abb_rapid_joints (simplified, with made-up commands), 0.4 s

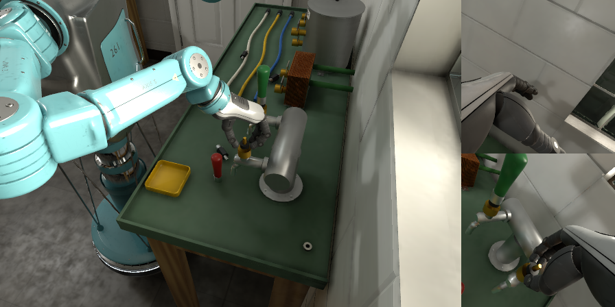R joints 112 69 -113 129 57 -59 61, 456 -264 215, -1 -1 -100, 99 15 -1, 22, tips 15 29 124, 24 66 125, 7 65 125. L joints 78 7 -28 122 30 -102 108, 485 -4 551, 36 -86 -35, -92 -38 -1, 96, tips 15 12 123, 21 -106 124, 4 -106 125. Torso joints 333. Base. Camera 453 -746 704, -4 68 -74, 100 4 -2
T_ROB_R: MoveAbsJ [112.5,68.8,-113.2,128.6,57.4,-59.3,61.5], v10, fine, tool0;
T_ROB_R: g_MoveTo 22.0;
T_ROB_R: Set_thumb [14.8,28.6,124.0];
T_ROB_R: Set_index [24.3,65.5,125.2];
T_ROB_R: Set_middle [6.6,65.5,124.7];
T_ROB_L: MoveAbsJ [77.6,6.9,-28.4,122.4,30.2,-102.1,108.4], v10, fine, tool0;
T_ROB_L: g_MoveTo 96.0;
T_ROB_L: Set_thumb [15.2,11.9,123.1];
T_ROB_L: Set_index [21.2,-105.6,124.3];
T_ROB_L: Set_middle [4.1,-106.2,125.3];
Set_torso [332.8];
Set_base [0.0,0.0,0.0];

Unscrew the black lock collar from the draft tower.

T_ROB_R: MoveAbsJ [108.5,50.1,-108.4,125.2,59.4,-96.8,119.7], v200, fine, tool0;
T_ROB_R: g_MoveTo 22.2;
T_ROB_R: Set_thumb [14.9,28.4,124.0];
T_ROB_R: Set_index [24.3,64.8,125.2];
T_ROB_R: Set_middle [6.7,65.6,124.7];
T_ROB_L: MoveAbsJ [77.9,6.9,-28.4,122.3,30.3,-102.2,108.4], v10, fine, tool0;
Set_torso [331.6];
